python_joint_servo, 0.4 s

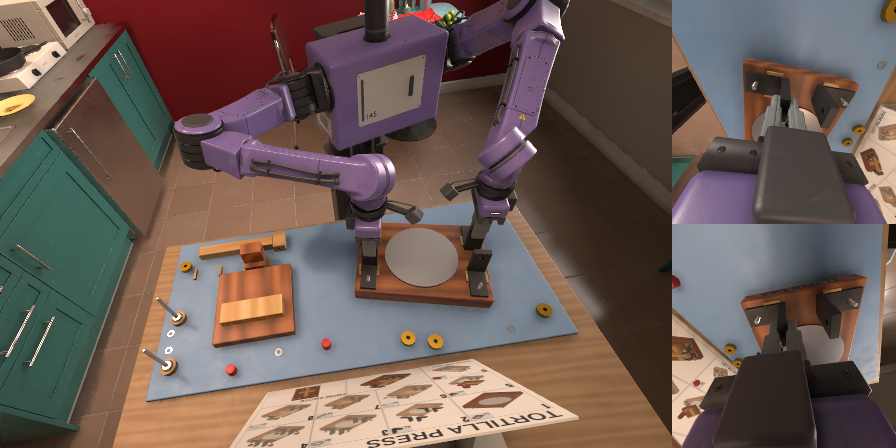R joints 111 61 70 115 67 102 -38, 456 -240 116, 0 0 -100, -85 53 0, 12. L joints 128 -2 42 79 -15 -73 128, 527 -4 117, 1 0 -100, 85 -52 0, 12. Torso joints 765. Base. Camera 844 -440 709, -62 21 -76, 41 91 -9
right.servo_j([1.943, 1.061, 1.225, 2.009, 1.170, 1.785, -0.658])
right.gripper.move(0.012)
left.servo_j([2.240, -0.041, 0.731, 1.377, -0.264, -1.269, 2.230])
left.gripper.move(0.012)
torso.move(0.765)
base.move(0.000, 0.000, 0.000)

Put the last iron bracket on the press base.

right.servo_j([1.942, 1.060, 1.225, 2.008, 1.170, 1.784, -0.658])
right.gripper.move(0.026)
left.servo_j([2.237, -0.043, 0.730, 1.375, -0.265, -1.267, 2.229])
left.gripper.move(0.026)
